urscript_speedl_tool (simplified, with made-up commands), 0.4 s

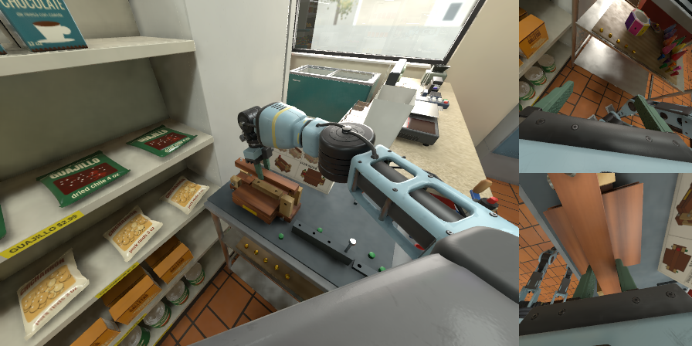R 18 439 497, 20 97 -15, 59 0 81, 35. L -240 643 -11, 42 67 61, 90 -20 -39, 110. Base. Head -17 41. Camera 1421, 0 66 75, 100 0 0

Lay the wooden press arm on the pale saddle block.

right: speedl(in_tool([0.004, -0.001, 0.016, -0.01, 0.00, -0.02]), a=5)
right: rq_move(195)
left: speedl(in_tool([0.000, 0.000, 0.000, 0.00, 0.00, 0.00]), a=5)
left: rq_move(0)
set_base([0.000, 0.000, 0.000])
set_head([0.00, 0.00])
